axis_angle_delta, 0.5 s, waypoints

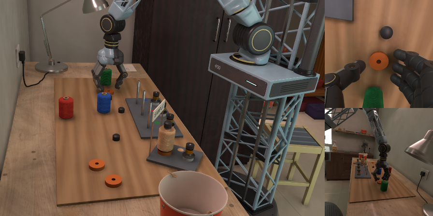R 555 -339 53, 1 -1 -100, 98 -20 2, 55, tips 0 -40 176, 30 38 178, 0 38 178, -30 38 178. Camera 1171 1010 623, -52 -75 -41, -85 52 11

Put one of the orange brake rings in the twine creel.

position: -0.1 0.2 -1.8; gripper: 5.6; thumb: 0.0 0.0 0.0; index: 0.0 0.0 0.0; middle: 0.0 0.0 0.0; ring: 0.0 0.0 0.0
